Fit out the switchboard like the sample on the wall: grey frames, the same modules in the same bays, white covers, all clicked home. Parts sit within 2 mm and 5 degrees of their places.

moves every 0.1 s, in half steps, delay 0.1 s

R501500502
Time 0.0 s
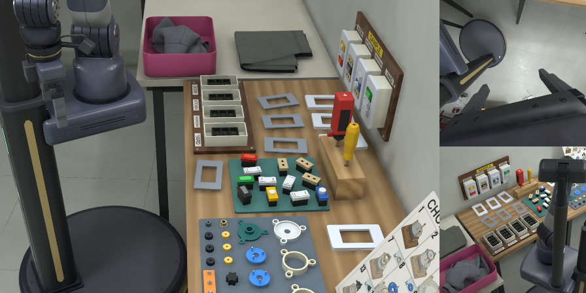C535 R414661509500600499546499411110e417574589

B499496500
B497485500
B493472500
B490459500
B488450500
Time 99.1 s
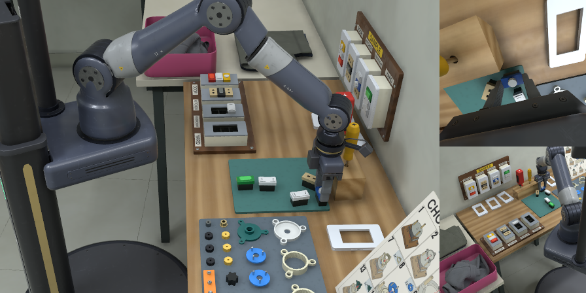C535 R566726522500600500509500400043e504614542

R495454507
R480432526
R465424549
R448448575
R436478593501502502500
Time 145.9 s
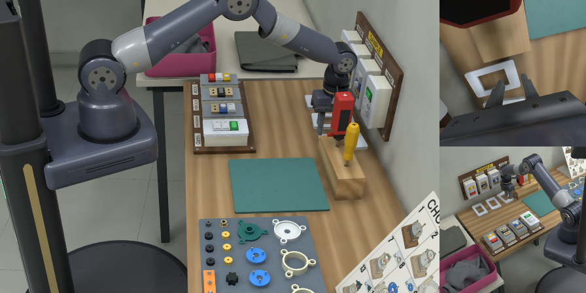C535 R580725588499600500401499487038e510621577

R498508501
hold
hold
hold
hold
R499514498
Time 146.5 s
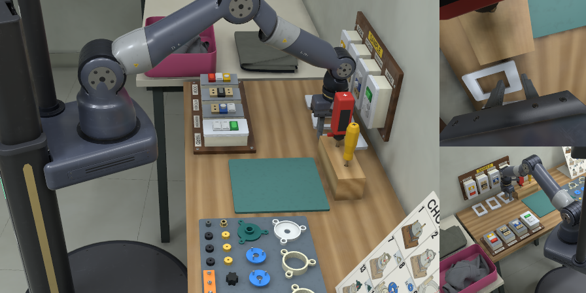C535 R581728588500600500401500487038e511623577

R499528498
R497524500
R497512500500500500478
hold
hold
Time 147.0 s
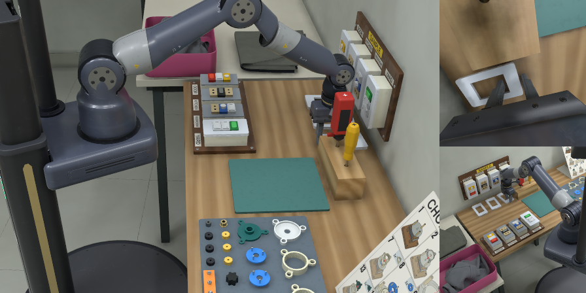C535 R580733588500600500401500487034e512626577

hold
hold
hold
R494494499
R476472502
R453446505500502500500
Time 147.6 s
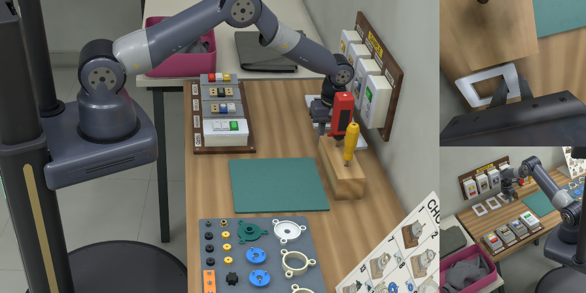C535 R579732588500600500401500487026e512625577

R416416501
R385404495500504500500
R372418478
R371444458500504503500
R384472432500504503500
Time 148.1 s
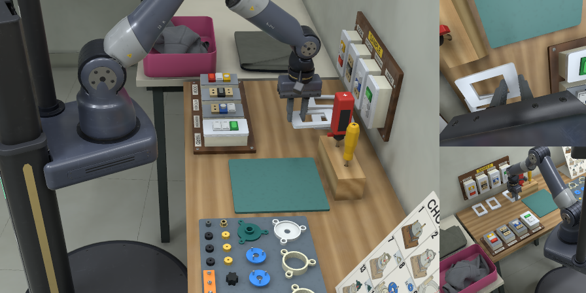C535 R556713587501600500401501489026e493598575

R399494412500504503500
R418516394501504502500
R434534386500504500500
R456558404498504501500
R474576426
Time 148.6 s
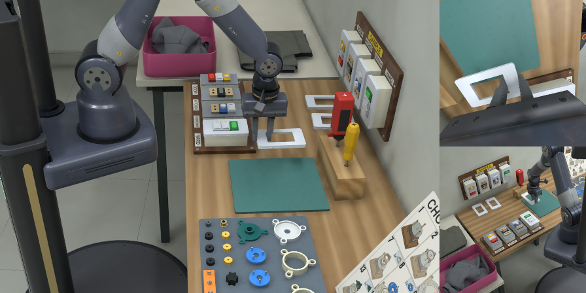C535 R530715560500600501400500493026e481587563

R490566459
R497542487
R499520498
R500508500
hold
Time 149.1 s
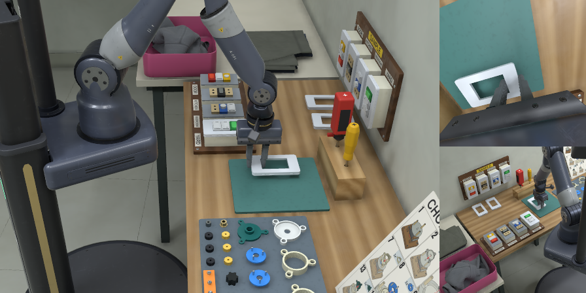C535 R527728552499600500400499494026e489594557

hold
hold
R498510501
R497520500500502497500
R499518498
R499510498
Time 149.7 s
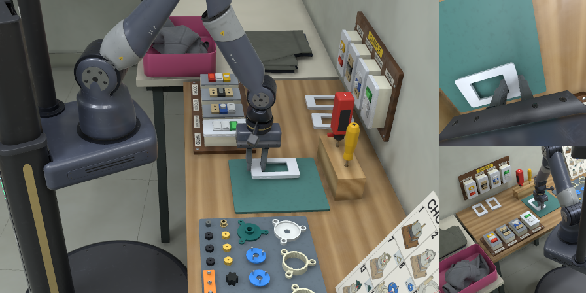C535 R527731552500600500400500495026e491595557

hold
hold
R500500500500500500510
R500496500500498500500
R501476502500486500500
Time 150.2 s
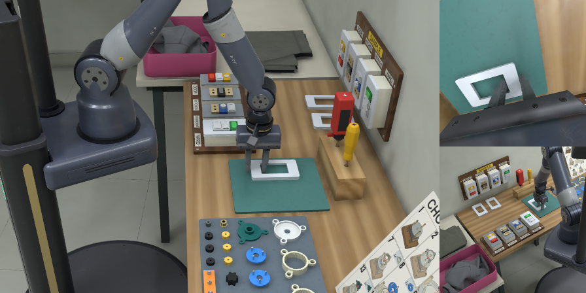C535 R528732552500600500400500495035e492596556

R506458501500470500540
R514464502500448500540
R520480499500428500540
R523490500500418500534
R523496500500416500500
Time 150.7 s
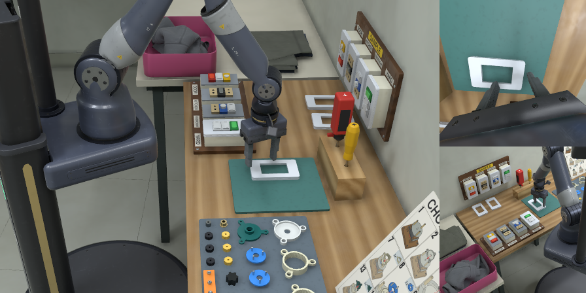C535 R531724552500600500413500451067e488593557

R522500502501414502500
R522500502503414500500
R521500501502414499500
R521500501499420498500
R518498501500434500500
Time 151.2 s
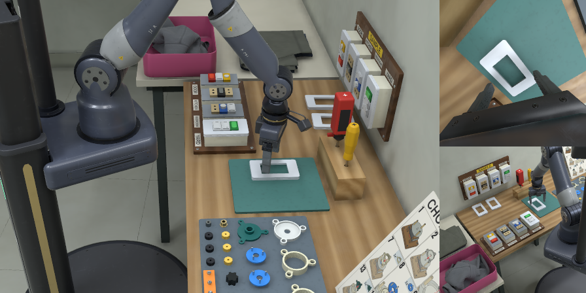C535 R538724553500600500476500403087e491595557

R511500501500452500500
R504506499500474500500
R500510500
R500508500
R500504500
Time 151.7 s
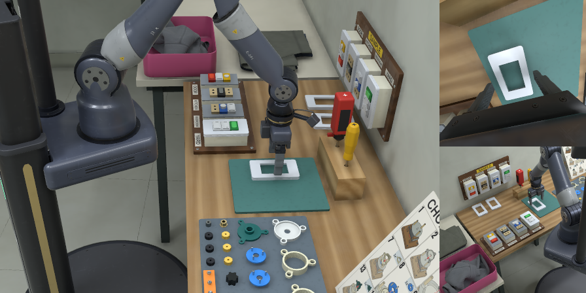C535 R540726553500600500506500400087e493597558

hold
R497500500
hold
hold
R497516500
R497530500502502499500
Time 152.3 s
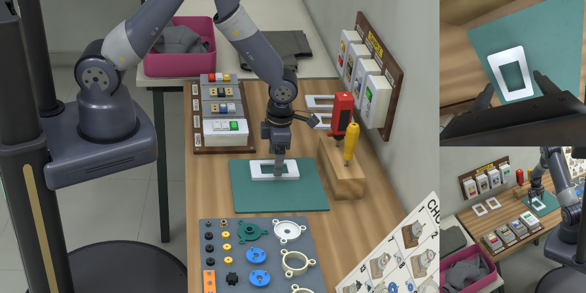C535 R540726553500600500506500400087e493597558

R497526500
R499512498500500500478
R499504498
hold
hold
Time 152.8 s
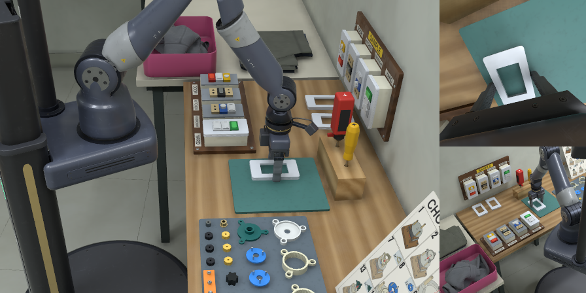C535 R540731553500600500505500400080e496600557

R497496503
R488476517
R477450539
R461424570
R444414596
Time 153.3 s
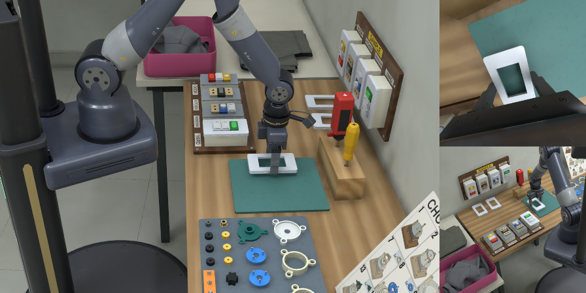C535 R537726557500600500505500400075e492596560

R437436607
R434466610
R434488612
R433498615
R435500611500498500500
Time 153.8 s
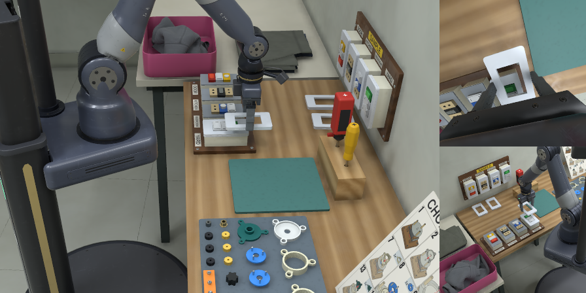C535 R521712586501600500505500400075e474584575

R436500608
R451502586
R466508560
R483516529
R495520509
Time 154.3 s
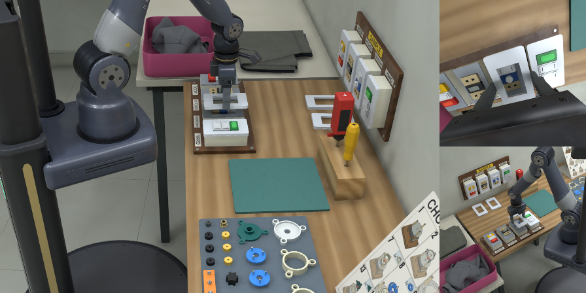C535 R507713611501600500506500400075e468583587

R500514500
R500508497
R499502498
hold
hold
